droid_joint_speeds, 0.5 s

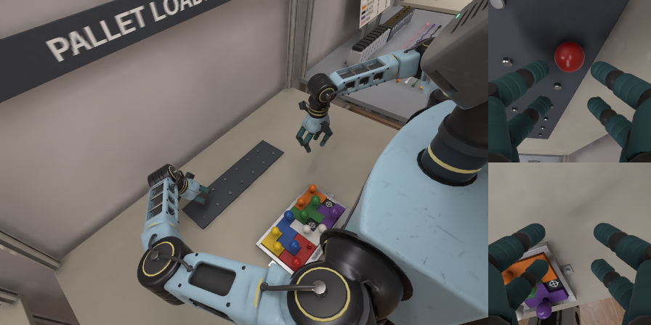R joints 78 72 -91 127 -101 83 -14, 375 -258 1010, 0 0 -100, -35 -94 1, 40, tips 19 -28 131, 19 28 131, -19 28 131, -19 -28 131. L joints 66 27 -83 58 -85 58 38, 592 114 911, 10 -41 -91, 97 24 -1, 34, tips 18 25 131, 19 -25 131, -19 -25 131, -19 25 131. Torso joints 812. Base. Camera 92 326 1651, 49 -43 -76, -73 -68 -8

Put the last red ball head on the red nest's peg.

[0.00, 0.00, 0.00, 0.00, 0.00, 0.00, 0.00, 0.64, 0.000, 0.000, 0.000, 0.000, 0.000, 0.000, 0.000, 0.000, 0.000, 0.000, 0.000, 0.000, -0.03, -0.05, 0.00, -0.08, 0.00, -0.03, -0.04, 0.69, 0.000, 0.000, 0.000, 0.000, 0.000, 0.000, 0.000, 0.000, 0.000, 0.000, 0.000, 0.000, 0.000, 0.000, 0.000, 0.000]
